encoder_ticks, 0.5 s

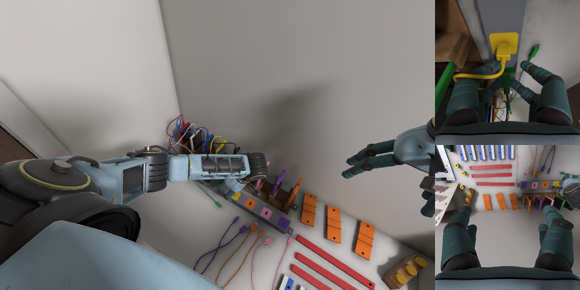R joints 94 36 -80 102 -84 101 157, 453 -110 427, 0 0 -100, 0 100 0, 112, tips 19 -66 131, 19 66 131, -19 66 131, -19 -66 131. L joints 36 25 -65 73 30 -94 45, 442 232 59, -6 41 -91, -100 0 6, 30, tips 19 28 131, 19 -18 131, -19 -16 131, -19 12 130. Torso joints 878. Base. Camera 117 44 773, 52 36 -78, 57 -82 0
3118,2455,1133,3210,1088,3197,3836,112,19,-66,131,19,66,131,-19,66,131,-19,-66,131,2454,2328,1309,2880,2385,982,2559,30,19,28,131,19,-18,131,-19,-16,131,-19,12,130,878,0,0,2048

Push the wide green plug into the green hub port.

3118,2455,1133,3210,1088,3197,3836,112,19,-66,131,19,66,131,-19,66,131,-19,-66,131,2453,2331,1310,2883,2385,982,2558,30,19,28,130,19,-19,131,-19,-2,126,-19,0,124,878,0,0,2048
